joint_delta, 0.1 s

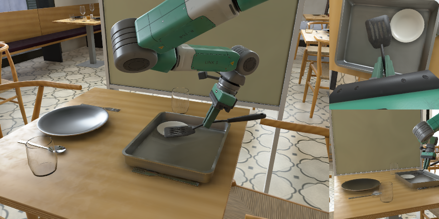R joints -3 65 125 129 -41 -106 22, 169 -224 91, 37 18 -91, 37 -93 -4, 8. Torso joints 183. Base. Camera 20 574 497, 32 -86 -41, -94 -35 0

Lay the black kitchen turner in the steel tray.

R513540509472449513408492 T499 B500500500
